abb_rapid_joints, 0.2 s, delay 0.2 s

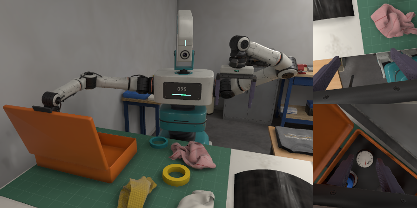R joints 115 66 -120 68 -86 84 68, 497 -576 57, 6 -13 -99, -93 -36 -1, 56. L joints 139 53 -95 110 -50 111 55, 323 242 280, -1 0 -100, -13 -99 0, 126. Torso joints 404. Base. Camera 1317 96 629, -92 -19 -34, -19 98 -1
T_ROB_R: MoveAbsJ [115.2,66.1,-119.9,67.9,-85.7,84.1,68.4], vmax, fine, tool0;
T_ROB_R: g_MoveTo 56.1;
T_ROB_L: MoveAbsJ [138.7,53.5,-95.3,109.6,-49.6,111.3,55.1], vmax, fine, tool0;
T_ROB_L: g_MoveTo 126.3;
Set_torso [403.7];
Set_base [0.0,0.0,0.0];

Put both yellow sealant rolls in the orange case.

T_ROB_R: MoveAbsJ [121.7,66.8,-117.5,71.6,-87.1,92.9,70.7], vmax, fine, tool0;
T_ROB_R: g_MoveTo 84.6;
Set_base [0.0,-0.1,0.0];
